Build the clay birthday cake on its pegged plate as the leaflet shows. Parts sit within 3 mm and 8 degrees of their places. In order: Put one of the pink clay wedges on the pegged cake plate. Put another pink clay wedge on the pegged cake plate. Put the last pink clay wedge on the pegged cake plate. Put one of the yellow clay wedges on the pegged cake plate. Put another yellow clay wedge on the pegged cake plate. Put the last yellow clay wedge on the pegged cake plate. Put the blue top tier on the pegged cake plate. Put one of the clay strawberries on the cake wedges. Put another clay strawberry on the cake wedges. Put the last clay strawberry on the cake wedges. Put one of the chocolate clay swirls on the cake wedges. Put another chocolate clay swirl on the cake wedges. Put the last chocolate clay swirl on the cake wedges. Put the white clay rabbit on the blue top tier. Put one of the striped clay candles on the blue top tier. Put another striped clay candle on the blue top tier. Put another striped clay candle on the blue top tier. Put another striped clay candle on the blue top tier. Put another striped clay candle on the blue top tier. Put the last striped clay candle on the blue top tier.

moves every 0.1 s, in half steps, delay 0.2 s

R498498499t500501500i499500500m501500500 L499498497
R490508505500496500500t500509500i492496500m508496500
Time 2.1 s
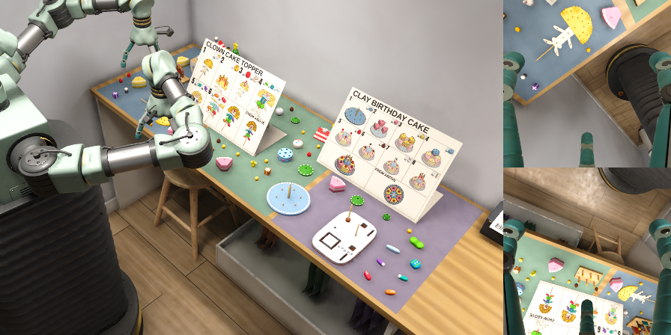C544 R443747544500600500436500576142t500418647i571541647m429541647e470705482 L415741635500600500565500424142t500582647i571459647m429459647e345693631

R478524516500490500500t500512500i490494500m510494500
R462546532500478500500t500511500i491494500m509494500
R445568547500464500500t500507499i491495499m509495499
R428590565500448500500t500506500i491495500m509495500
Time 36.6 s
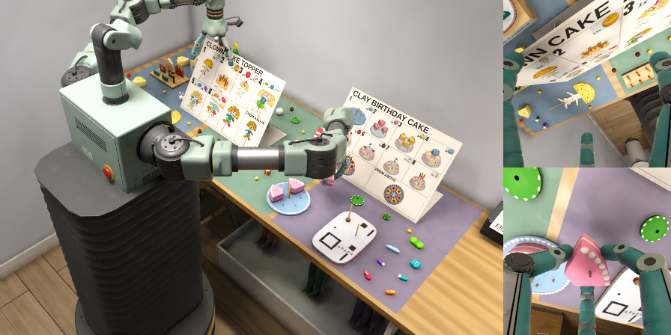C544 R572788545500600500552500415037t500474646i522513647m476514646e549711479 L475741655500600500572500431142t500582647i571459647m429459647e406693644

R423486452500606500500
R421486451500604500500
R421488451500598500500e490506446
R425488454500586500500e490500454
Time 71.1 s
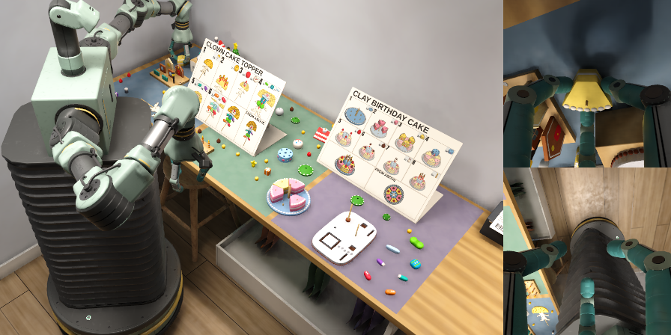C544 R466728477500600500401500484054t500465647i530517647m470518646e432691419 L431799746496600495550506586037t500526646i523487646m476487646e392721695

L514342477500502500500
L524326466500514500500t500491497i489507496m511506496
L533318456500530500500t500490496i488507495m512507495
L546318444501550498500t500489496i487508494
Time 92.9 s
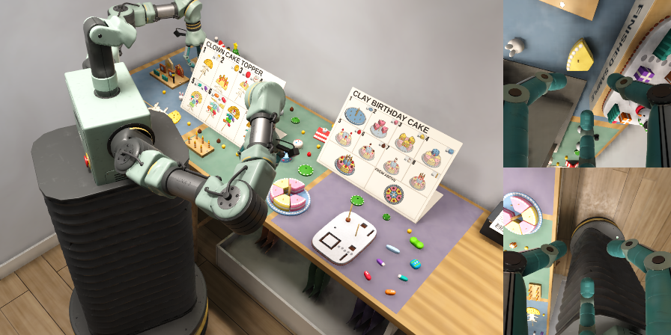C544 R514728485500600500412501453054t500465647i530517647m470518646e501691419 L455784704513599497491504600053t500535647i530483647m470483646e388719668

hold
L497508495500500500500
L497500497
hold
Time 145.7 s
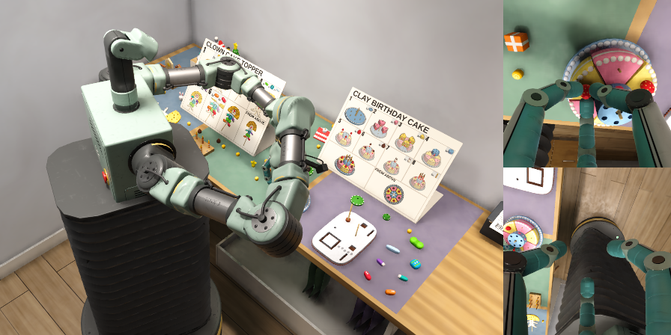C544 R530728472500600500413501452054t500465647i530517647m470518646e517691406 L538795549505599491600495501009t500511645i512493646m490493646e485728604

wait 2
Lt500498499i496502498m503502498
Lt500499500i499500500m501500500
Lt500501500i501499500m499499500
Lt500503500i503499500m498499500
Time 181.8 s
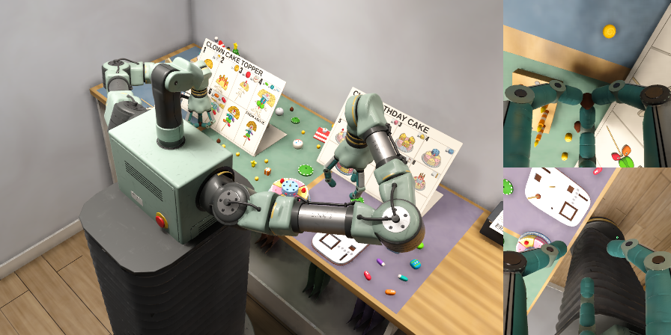C544 R571728476500600500434501425054t500465647i530517647m470518646e582691410 L464798622500600500492500600012t500515632i512493632m488494632e396734605

L616472353500530494500
L620484348501532492500
L620490346501534492500
L621492344501534490500
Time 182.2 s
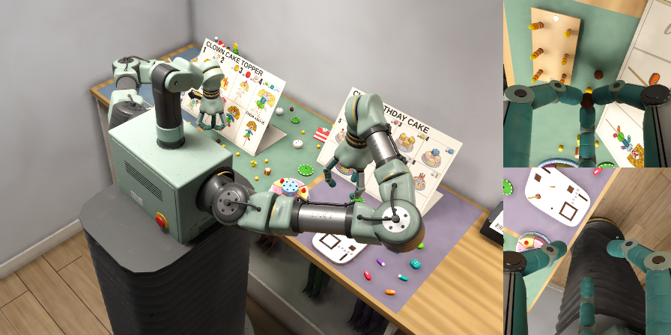C544 R571728476500600500434501425054t500465647i530517647m470518646e582691410 L480790603504600500506499600012t500515632i512493632m488494632e410736607

L621494344501536490500
L620494346503536491500
L620496346503534491500
L620494348503532491500
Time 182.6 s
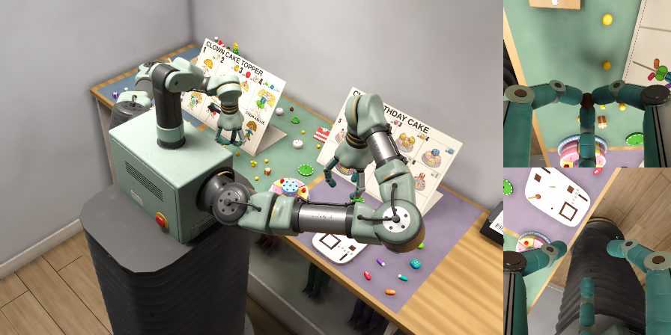C544 R571728476500600500434500425054t500465647i530517647m470518646e582691410 L498790580508600500524498597012t500515632i512493632m488494632e433740607

L613494354503530492500
L604494364503526492500
L593494379502522494500e632492438
L579496395502518494500e612488440
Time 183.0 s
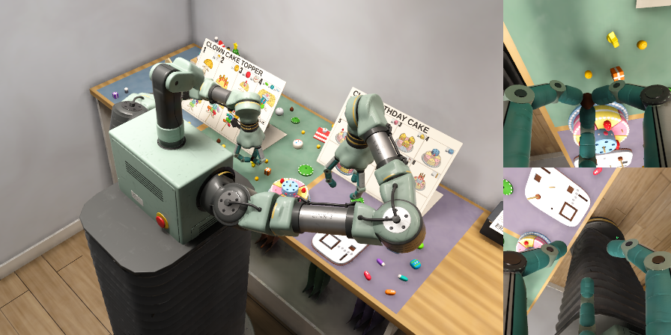C544 R571728476500600500434500425054t500465647i530517647m470518646e581691410 L516789558512599500540495592012t500515632i512493632m488494632e458741600

L564496416
L549498434501510496500
L531500458
L516504478
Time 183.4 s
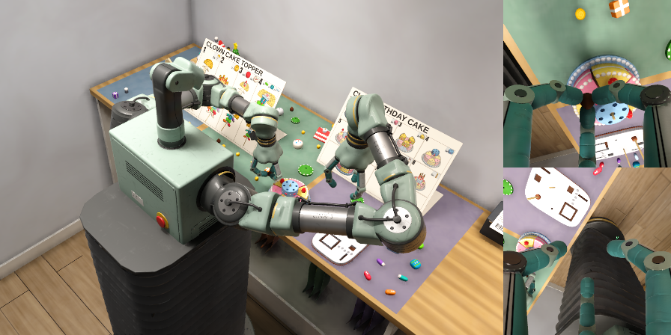C544 R571728476500600500434501425054t500465647i530517647m470518646e582691410 L529789542514599500547493588012t500515632i512493632m488494632e473740591

L505516491e506504494
L499528497e498506499
L498538499e496510499
L496540499
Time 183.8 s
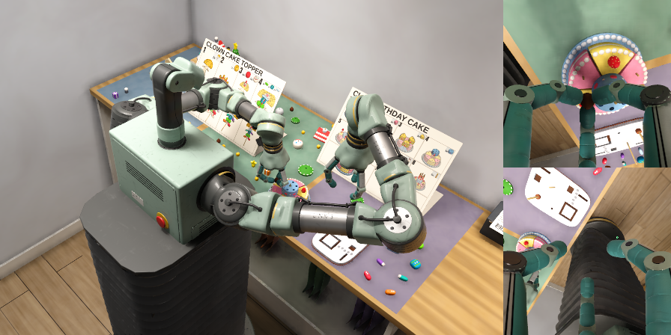C544 R571728476500600500434501425054t500465647i530517647m470518646e582691410 L532790539515599500549492587012t500515632i512493632m488494632e476740589

L498530499
hold
hold
L496500501
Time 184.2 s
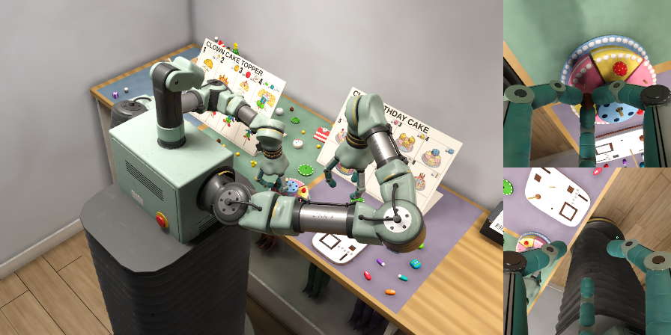C544 R571728476500600501434501425054t500465647i530517647m470518646e582691410 L532796538515599500549492587012t500515632i512493632m488494632e475742589

hold
hold
hold
hold
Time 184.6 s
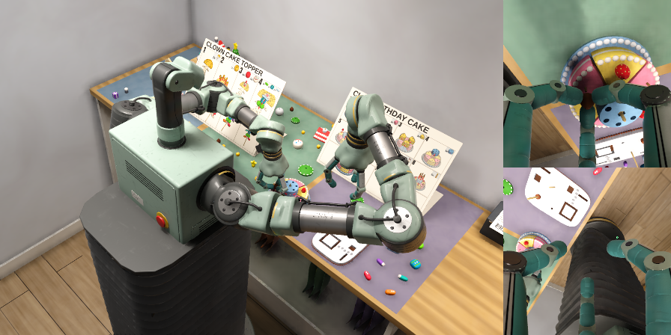C544 R571728476500600500434501425054t500465647i530517647m470518646e582691410 L532797538515599500549492587012t500515632i512493632m488494632e475742589

hold
L497498501
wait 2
L495506503
L495512503499498497500
L495516503
L496516501
hold
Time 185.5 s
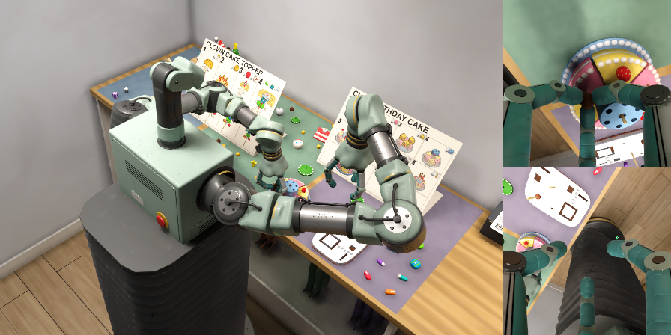C544 R571728476500600501434501425054t500465647i530517647m470518646e582691410 L532798539515599500549492587012t500515632i512493632m488494632e474743589

hold
hold
hold
hold
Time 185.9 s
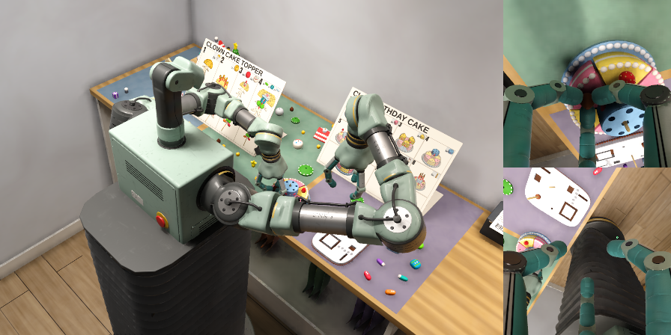C544 R571728476500600501434501425054t500465647i530517647m470518646e582691410 L532800539516599500549492587012t500515632i512493632m488494632e473745589

L497496501i498502498m502502498
L497492501t500499500i499501500m501501500
L497490501t500501500i501500500m499500500
L498488499t500502500i502499500m498499500
L496490499t500504500i503498500m497498500
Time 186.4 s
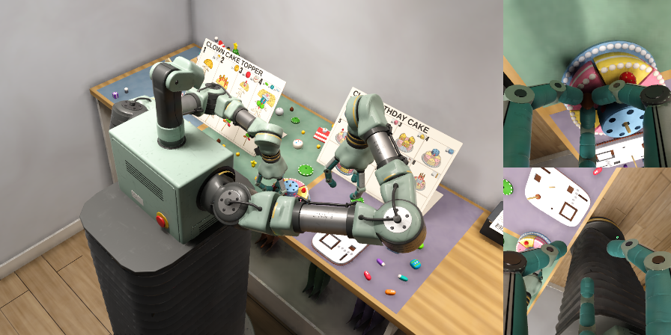C544 R571728476500600500434501425054t500465647i530517647m470518646e582691410 L532800539516599500548492587013t500515632i513493632m488494632e473744589

hold
Lm498498500
L498496499i501499500
Li501499500m499499500
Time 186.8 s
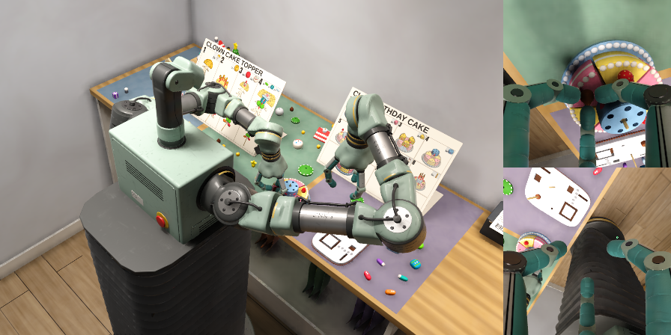C544 R571728476500600500434501425054t500465647i530517647m470518646e582691410 L532798539516599500549492587020t500519632i515491632m485492632e474744590

hold
L498494499
L498482499
L497462501
L497434501
L491414510499498502500
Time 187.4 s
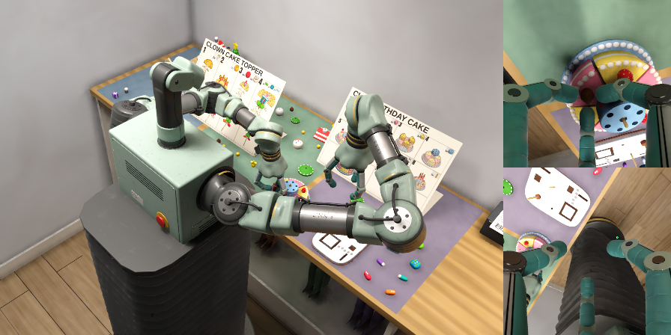C544 R571728476500600500434501425054t500465647i530517647m470518646e582691410 L532797539516599500548492587022t500519632i516490632m484491632e474743590

L469414538499492504500
L443426576499486508500
L419454612498478512500
L403478634498472514500
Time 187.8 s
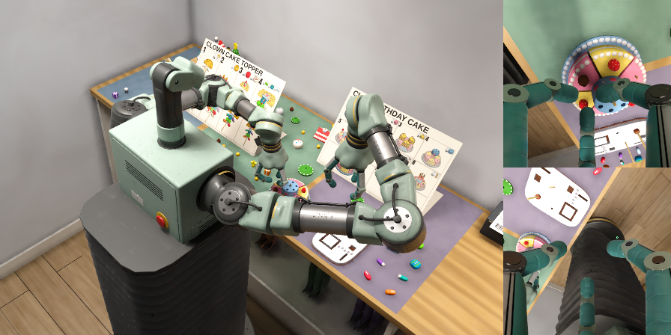C544 R571728476500600501434501425054t500465647i530517647m470518646e582691410 L530786541515599500547493588022t500519632i516490632m484491632e472734593

L395498646497466516500
L392510650499462516500
L392514650498460518500
L392518650500458519500
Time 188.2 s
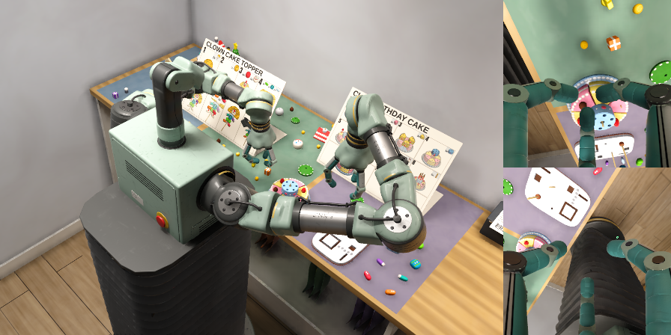C544 R571728476500600500434501425054t500465647i530517647m470518646e582691410 L516783561509600500535497594022t500519632i516490632m484491632e453731604

L392518650501460517500
L392520648503462518500
L399518639503466516500
L407516629504470514500
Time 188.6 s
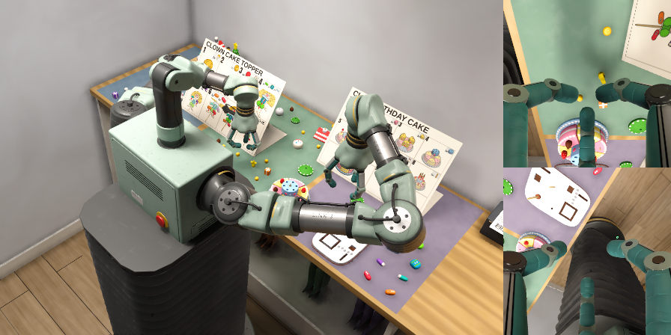C544 R571728476500600501434501425054t500465647i530517647m470518646e582691410 L501786583499600501514499599022t500519632i516490632m484491632e433729609

L419512612503474511500
L428510596503480509500
L441508577502484507500
L453506560503490505500
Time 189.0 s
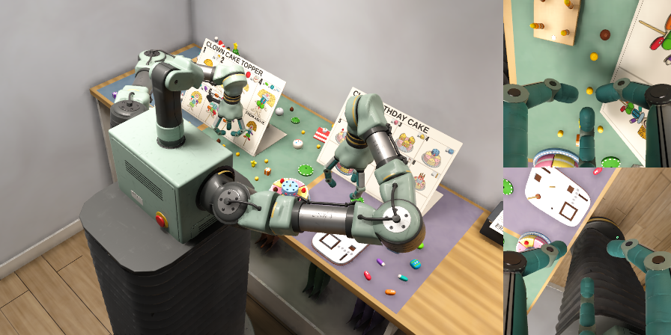C544 R571728476500600500434501425054t500465647i530517647m470518646e582691410 L487788602492600501499499600022t500519632i516490632m484491632e420727609

L470504541
L482502522501496503500
hold
hold
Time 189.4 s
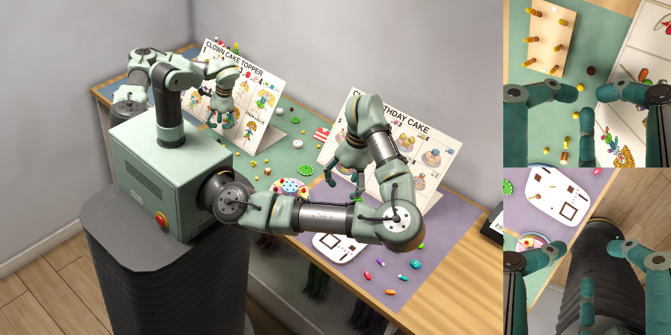C544 R571728476500600500434501425054t500465647i530517647m470518646e582691410 L480790611489599501493498600022t500519632i516490632m484491632e416727609

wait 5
L501498498
hold
hold
hold
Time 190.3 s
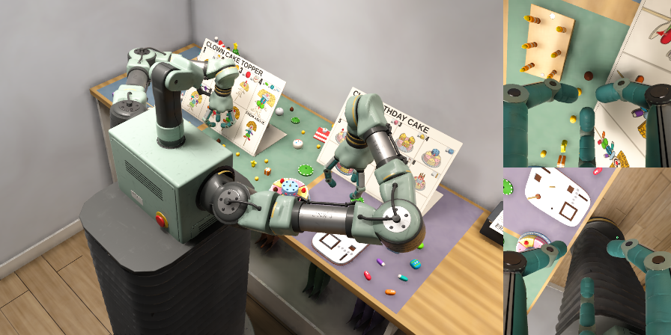C544 R571728476500600500434501425054t500465647i530517647m470518646e582691410 L480790612489599501493498600022t500519632i516490632m484491632e416727609

L500512500501498498500
L500526500503496499500
L500540500
L500548500503494499500
L500552500
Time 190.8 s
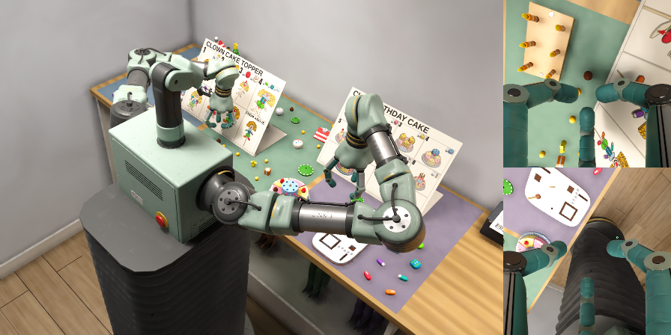C544 R571728476500600500434501425054t500465647i530517647m470518646e582691410 L480792612489599502492497600022t500519632i516490632m484491632e416728609

L500552500
L499552497
L498552499500500500500
L498550499
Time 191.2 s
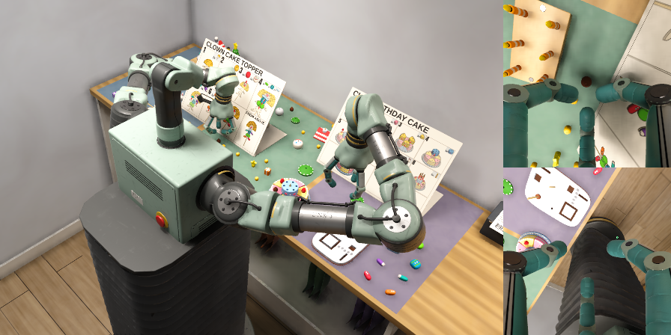C544 R571728476500600500434501425054t500465647i530517647m470518646e582691410 L480800612489599502489497599022t500519632i516490632m484491632e417733608

L498544499
L498536499
L499528497
hold
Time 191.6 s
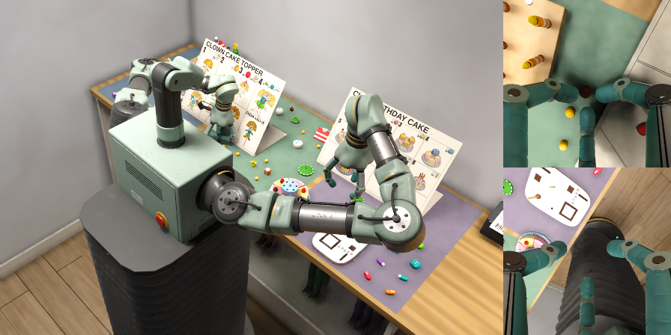C544 R571728476500600500434501425054t500465647i530517647m470518646e582691410 L480808612489599502489497599022t500519632i516490632m484491632e417737608

L499508497
hold
hold
Lt500496500i497502500m503502500
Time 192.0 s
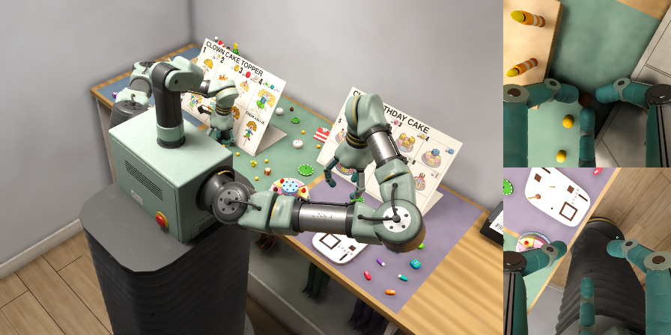C544 R571728476500600500434501425054t500465647i530517647m470518646e582691410 L480811612489599502489497599022t500519632i516490632m484491632e417738607

Lt500495500i496502500m504502500
Lt500495500i496502500
Lt500496500i496503500m504502500
Lt500499500i500500501m504502500
Lt500500499i498501499m502501499
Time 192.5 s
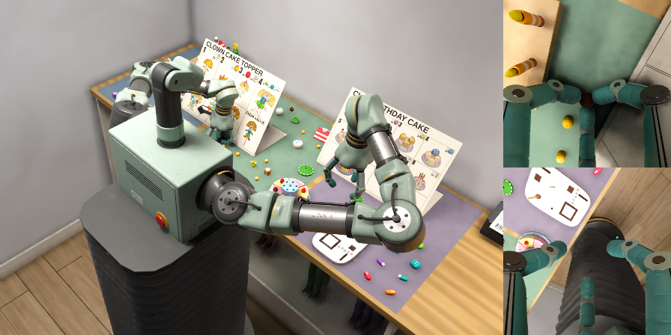C544 R571728476500600500434501425054t500465647i530517647m470518646e582691410 L480811612489599502489497599013t500514633i513492633m487493632e417738607

Lt500498497i496503496m504502496
Lm503502497
Lt500499499i497501498m501501499
hold
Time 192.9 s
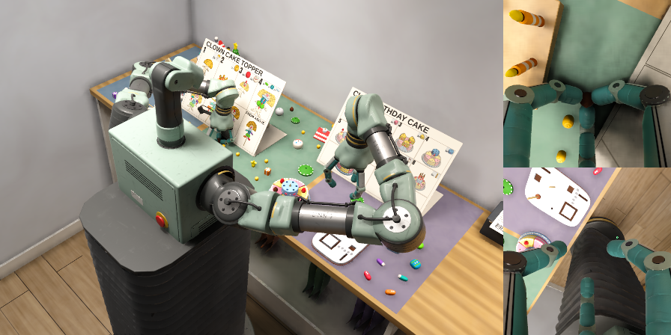C544 R571728476500600500434501425054t500465647i530517647m470518646e582691410 L480811612489599502489497599012t500514632i513493632m489493631e417738607

hold
L498480499i498501499m502501499
L498460499
L499428497
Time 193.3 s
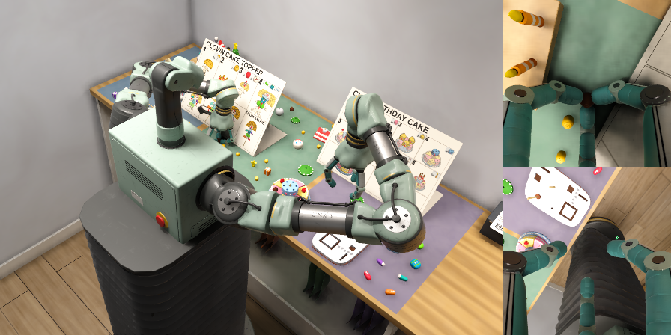C544 R571728476500600500434501425054t500465647i530517647m470518646e582691410 L480810612489599502489497599012t500514632i512493632m488493632e417738607

L503404491
L525390464
L551392428
L582414392500504500500
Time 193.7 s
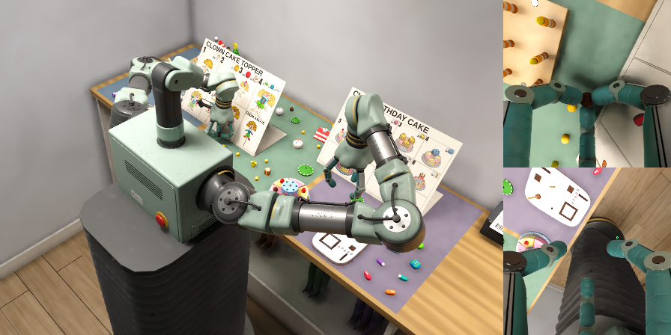C544 R571728476500600500434501425054t500465647i530517647m470518646e582691410 L481799611489599502489497599012t500514632i512493632m488493632e417732609

L602438369500510500500
L615460357502518501500
L621476350502528501500
L623484349502536501500i498502499
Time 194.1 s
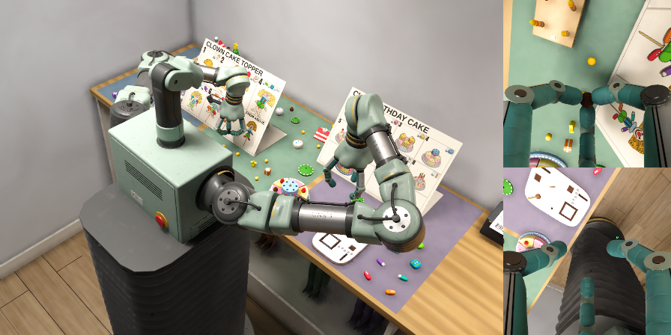C544 R571728476500600500434501425054t500465647i530517647m470518646e582691410 L494788595490599503493496600012t500514632i512493632m488493632e432728609

L624490347503542499500
L624494347504546499500i498502498
L622496347504548499500m503501498e670500417
L622498347504550501500e670498400
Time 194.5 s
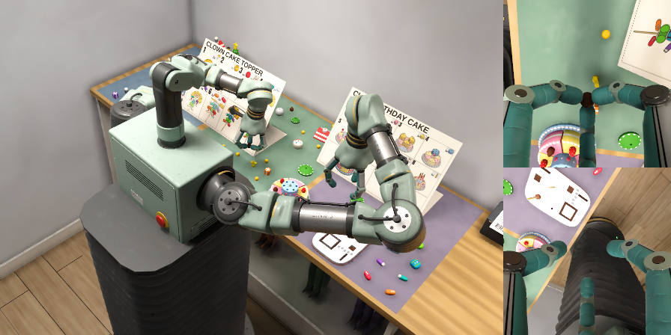C544 R571728476500600500434500425054t500465647i530517647m470518646e582691410 L513786572490599506513495599012t500514632i513493632m488493632e457728602

L620500348504548501500e662498387
L613502356504544501500t500498500i497501499
L606502364504538501500m502502499
L592504381502530501500t500498499i497501498
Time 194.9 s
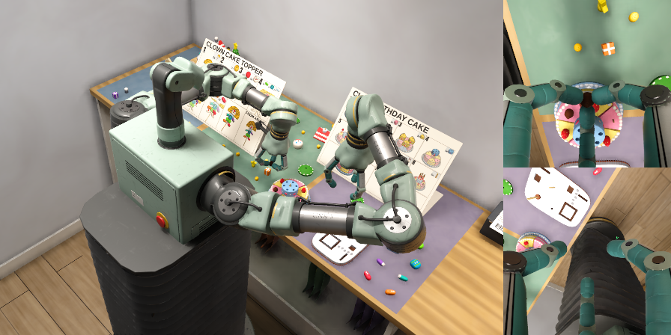C544 R571728476500600500434500425054t500465647i530517647m470518646e582691410 L532787550491599511537493593012t500514632i513493632m488493631e482727587

L578506397503522499500i497502498m503502498
L563508418
L548508436501508498500
L531508458
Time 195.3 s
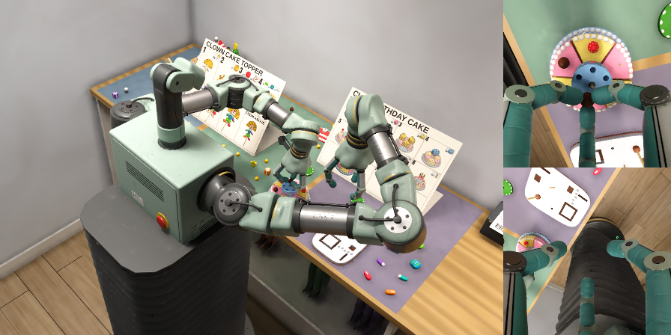C544 R571728476500600501434501425054t500465647i530517647m470518646e582691410 L545788534492599514549492587012t500514632i512493632m488494632e497726572

L516510476
L505518491
L499528497
L496536499
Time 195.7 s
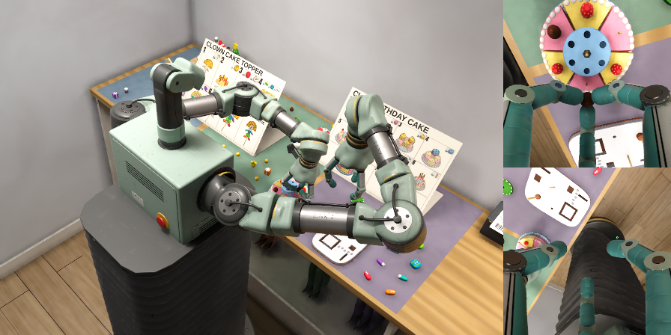C544 R571728476500600501434501425054t500465647i530517647m470518646e582691410 L550790529492599514550492586012t500514632i512493632m488493632e500727566

L496540499
L498530499
L497518501
hold
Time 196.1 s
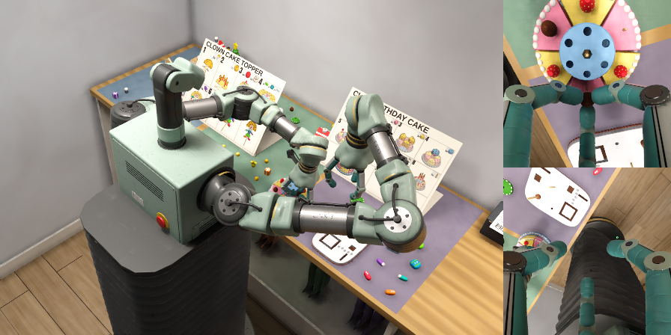C544 R571728476500600500434501425054t500465647i530517647m470518646e582691410 L550795528492599514550492586012t500514632i512493632m488493632e500731565

hold
hold
hold
hold
hold
